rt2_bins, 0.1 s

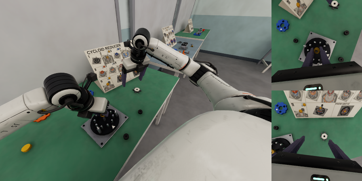R 516 -301 130, 30 -2 -95, -7 -100 0, 108. L 438 -69 81, 27 -24 -93, -67 -74 -1, 27. Base. Camera 137 -49 464, 60 -44 -67, -59 -81 0

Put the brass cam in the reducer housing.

0 128 128 128 128 128 128 40 128 128 126 128 128 128 224 128 128 128
